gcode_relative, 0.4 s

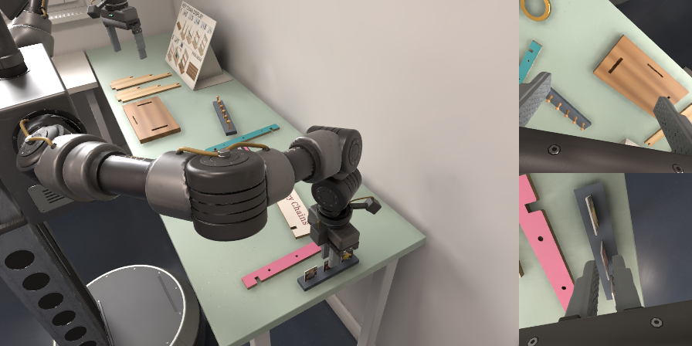R 481 -552 55, 0 0 -100, -7 -100 0, 16. L 340 200 335, 0 1 -100, -36 93 1, 110. Camera 116 -918 710, 38 68 -63, 84 -53 -6

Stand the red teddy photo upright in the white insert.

T1 G91 G1 X0.0 Y0.0 Z-18.2
